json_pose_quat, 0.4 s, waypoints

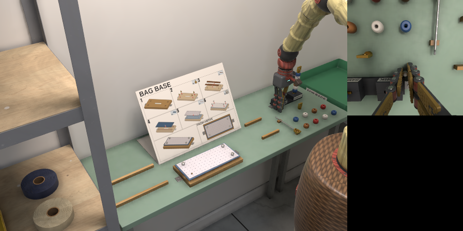R 440 -491 21, 0 0 -100, 40 92 0, 11. Base. Camera 42 965 975, 47 -68 -57, -84 -54 -4
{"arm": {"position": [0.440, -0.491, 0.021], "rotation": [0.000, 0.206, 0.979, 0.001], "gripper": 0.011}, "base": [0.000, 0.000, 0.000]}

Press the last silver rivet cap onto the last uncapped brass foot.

{"arm": {"position": [0.446, -0.464, 0.061], "rotation": [-0.002, 0.208, 0.978, 0.002], "gripper": 0.000}, "base": [0.000, -0.001, 0.001]}
